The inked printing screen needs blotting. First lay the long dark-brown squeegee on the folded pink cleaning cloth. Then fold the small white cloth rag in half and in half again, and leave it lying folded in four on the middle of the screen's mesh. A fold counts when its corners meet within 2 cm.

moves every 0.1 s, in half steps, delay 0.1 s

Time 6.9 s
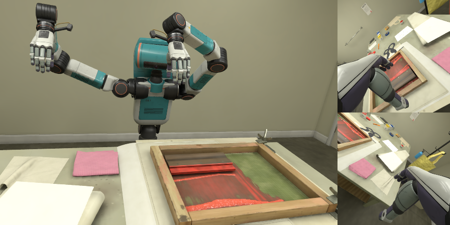C519 R389549489499600500525500403093t515490622i521603619m504605623r487605619l472601598e364558567 L509547482500600500475500597093t515510622i521397619m504395623r487394619l472398598e563534552

hold
L510502503499500502500
L525506505497500503500
R502498501 L544510506496502505500
L562514508496504507500
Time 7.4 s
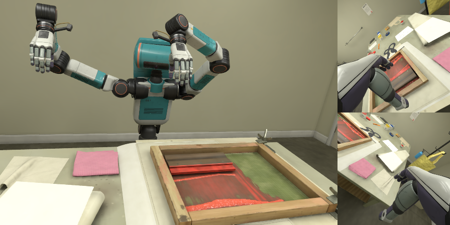C519 R388550488499600500525500403093t515490622i521603619m504605623r487605619l472601598e364558567 L514548483498600498476501597093t515510622i521397619m504395623r487394619l472398598e569536553

L579518512494504510500
L593520514492502512500e595538539
L600522515492504512500e596544548
L602524516492504512500e591550551
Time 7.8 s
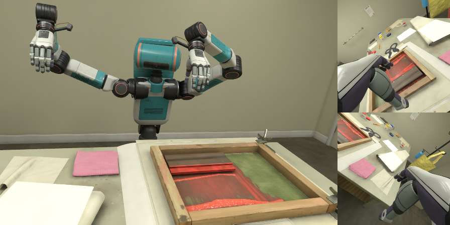C519 R389549489499600500525500403093t515490622i521603619m504605623r487605619l472601598e364558567 L533553486490599493478505597093t515510622i521397619m504395623r487394619l472398598e589545561

L602526513491504513500e585556554
L602524513491504513500e575556557
L602524516494504513500e567558557
L602524516494504513500e558556558
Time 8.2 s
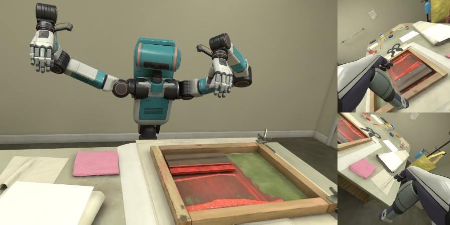C519 R389549489499600500525500403093t515490622i521603619m504605623r487605619l472601598e364558567 L555559488479597487480509598093t515510622i521397619m504395623r487394619l472398598e606557574

L603524515491504513500e552552563
L603524515491504513500
L600526515492504512500
L599526514492504512500
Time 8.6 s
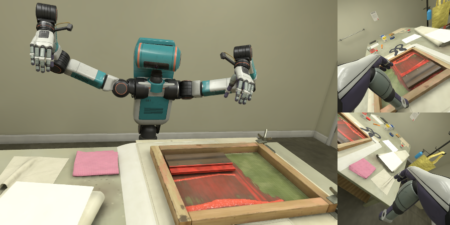C519 R389549489499600500525500403093t515490622i521603619m504605623r487605619l472601598e364558567 L577564491469593482483513598093t515510622i521397619m504395623r487394619l472398598e616569587

L592522513494504510500
L577518511492502509500
L559514508493502508500
L542510507
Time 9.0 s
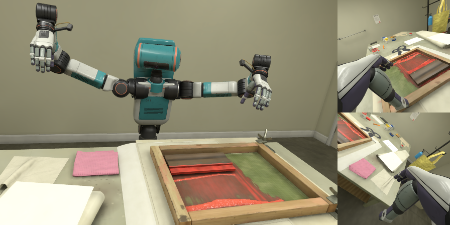C519 R389549489499600500525500403093t515490622i521603619m504605623r487605619l472601598e364558567 L594568494462590478484517597093t515510622i521397619m504395623r487394619l472398598e619576595

L523504504499500502500
L509502502
hold
hold
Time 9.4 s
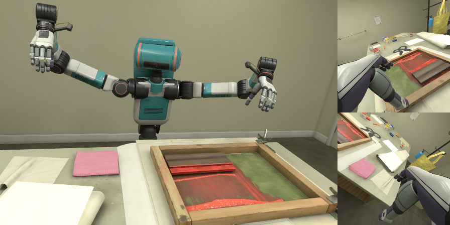C519 R389549489499600500525500403093t515490622i521603619m504605623r487605619l472601598e364558567 L597569494461589477484517597093t515510622i521397619m504395623r487394619l472398598e620577597

hold
R499500502
R494504500500502497500
R486510498500504494500
R477520496501506490500
R472528492500508487500
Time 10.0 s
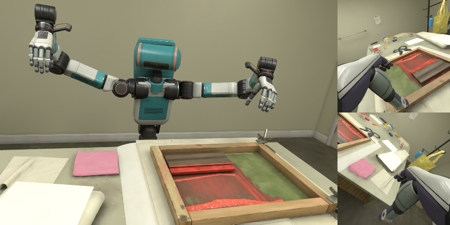C519 R387551488502600500523499403093t515490622i521603619m504605623r487605619l472601598e363562567 L597569494461589477484517597093t515510622i521397619m504395623r487394619l472398598e620577596

R469538490503510484500e487540500
R468546485503510481500e487550497
R469556481503512479500e487560494
R475566474505512475500e490568487
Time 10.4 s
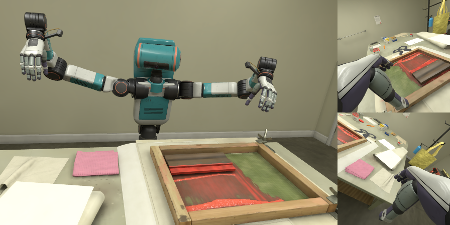C519 R380560485515599501515498401093t515490622i521603619m504605623r487605619l472601598e360573566 L597569494461589477484517597093t515510622i521397619m504395623r487394619l472398598e620577596

R486572467506510474500e496576471
R500578457508508472500
R517582449508506472500e510582458
R541580440508502472500e521582442
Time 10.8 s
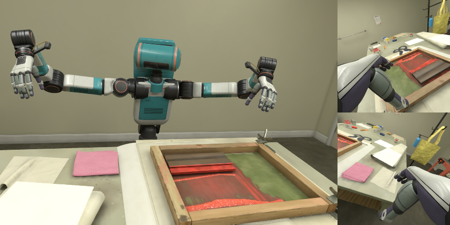C519 R379577477535593504508501400093t515490622i521603619m504605623r487605619l472601598e360589558 L597569494461589477484517597093t515510622i521397619m504395623r487394619l472398598e620577596

R568574429509498474500e534578426 Le503494503
R595576423511496478500e546572421
R621576420516496482500
R644574421519494487500
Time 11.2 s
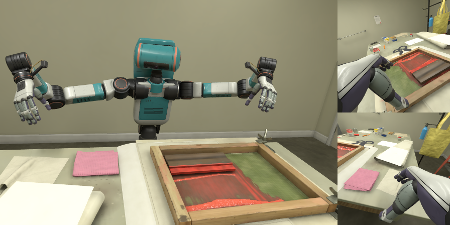C519 R397593462552585512510508401093t515490622i521603619m504605623r487605619l472601598e370605541 L597569494462589477484518597093t515510622i521397619m504395623r487394619l472398598e620576597

R665564428518492494500e575530412
R681550439516492500500e581514414
R692534451513490506500e591504418
R699520465509490511500e599492421
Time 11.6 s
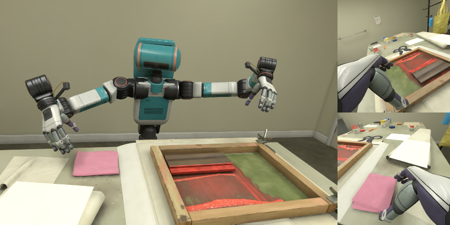C519 R434606447553580527517521404093t515490622i521603619m504605623r487605619l472601598e389609521 L597569494462589477484518597093t515510622i521397619m504395623r487394619l472398598e620576597

R700508482504490514500e601478428
R695498496497490519500e600466438
R686490507493490520500e602456448
R676486516487490521500e599450458
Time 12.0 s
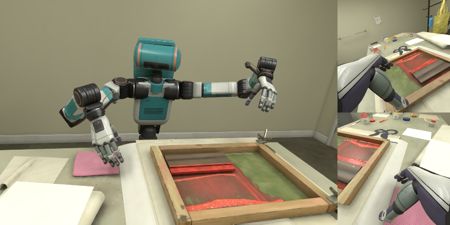C519 R477608444540586533522525406093t515490622i521603619m504605623r487605619l472601598e412601507 L597569494461589477484517597093t515510622i521397619m504395623r487394619l472398598e620576597

R661482524483492523500e595446468
R643482530480494523500e590444477
R627480533479496521500e585442486
R610482534477496520500e579444494
